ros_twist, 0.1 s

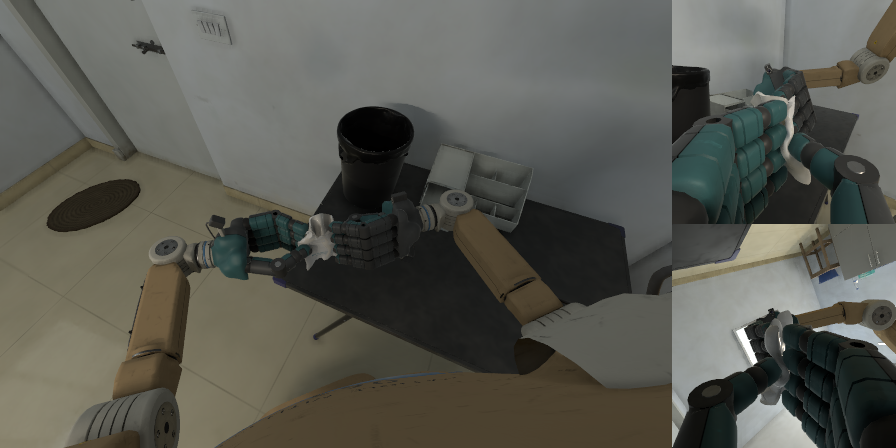R 419 -167 932, 11 99 -9, -91 14 40, 0, tips 0 -16 179, 43 9 184, 14 9 184, -14 9 184, -43 9 184. L 439 -71 935, -21 -98 -1, -98 21 6, 0, tips 0 18 181, 43 -7 184, 14 -7 184, -14 -7 184, -43 -7 184. Camera 88 -28 1488, 55 -20 -81, -35 -94 0

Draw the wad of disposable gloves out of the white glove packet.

right_twist: {linear: {x: -0.004, y: -0.025, z: -0.006}, angular: {x: 0.00, y: 0.00, z: 0.00}}
right_gripper: {position: 0.000}
right_thumb: {thumb_x: 0.000, thumb_y: 0.000, thumb_z: 0.000}
right_index: {index_x: 0.000, index_y: 0.000, index_z: 0.000}
right_middle: {middle_x: 0.000, middle_y: 0.000, middle_z: 0.000}
right_ring: {ring_x: 0.000, ring_y: 0.000, ring_z: 0.000}
right_little: {little_x: 0.000, little_y: 0.000, little_z: 0.000}
left_twist: {linear: {x: 0.000, y: 0.000, z: 0.000}, angular: {x: 0.00, y: 0.00, z: 0.00}}
left_gripper: {position: 0.000}
left_thumb: {thumb_x: 0.000, thumb_y: 0.000, thumb_z: 0.000}
left_index: {index_x: 0.000, index_y: 0.000, index_z: 0.000}
left_middle: {middle_x: 0.000, middle_y: 0.000, middle_z: 0.000}
left_ring: {ring_x: 0.000, ring_y: 0.000, ring_z: 0.000}
left_little: {little_x: 0.000, little_y: 0.000, little_z: 0.000}
